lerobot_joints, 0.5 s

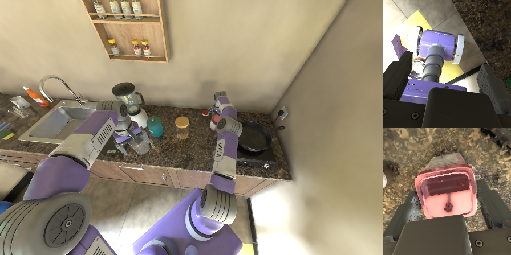R joints 52 55 21 38 142 -72 -124, 444 -643 127, 0 -11 -99, -100 2 0, 81. L joints -39 32 -4 80 -14 80 39, 428 -38 360, 0 0 -100, 0 -100 0, 94. Torso joints 351. Camera 29 -48 875, 49 -39 -78, -63 -78 0
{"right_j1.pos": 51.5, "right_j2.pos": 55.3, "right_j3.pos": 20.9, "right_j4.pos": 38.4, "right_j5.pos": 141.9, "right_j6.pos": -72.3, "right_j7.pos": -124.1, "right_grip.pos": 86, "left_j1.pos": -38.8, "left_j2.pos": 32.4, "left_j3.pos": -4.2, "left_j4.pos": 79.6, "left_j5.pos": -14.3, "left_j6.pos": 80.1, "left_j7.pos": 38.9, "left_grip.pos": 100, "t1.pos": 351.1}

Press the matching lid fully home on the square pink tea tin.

{"right_j1.pos": 51.7, "right_j2.pos": 55.8, "right_j3.pos": 20.9, "right_j4.pos": 38.8, "right_j5.pos": 141.7, "right_j6.pos": -71.4, "right_j7.pos": -123.9, "right_grip.pos": 98, "left_j1.pos": -38.8, "left_j2.pos": 32.4, "left_j3.pos": -4.2, "left_j4.pos": 79.6, "left_j5.pos": -14.3, "left_j6.pos": 80.1, "left_j7.pos": 38.9, "left_grip.pos": 100, "t1.pos": 351.1}
